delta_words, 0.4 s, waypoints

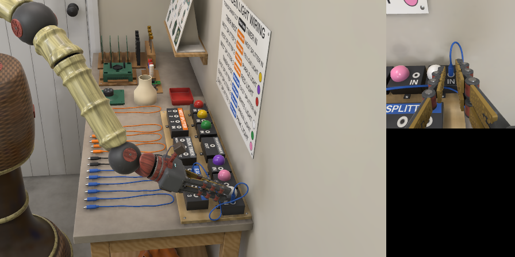R 107 740 928, 90 43 13, 15 -3 -99, 19. Base. Camera 831, 2 51 86, 100 -5 0

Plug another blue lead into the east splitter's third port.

R left 82 up 62 near 6 tipaway 3 ccw 1 tipleft 16 B500500500
